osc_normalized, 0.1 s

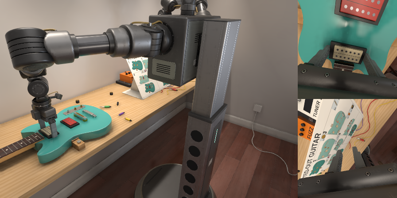R 399 -350 310, 0 0 -100, -74 -67 0, 28. L 385 546 62, 0 0 -100, -100 -1 0, 87. Base. Camera -387 850 560, 54 -72 -43, -79 -61 3

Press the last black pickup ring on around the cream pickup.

[0.000, 0.000, 0.000, 0.000, 0.000, 0.000, 0.49, 0.000, 0.000, -0.025, 0.000, 0.000, 0.000, -0.41, 0.000, 0.000, 0.000]
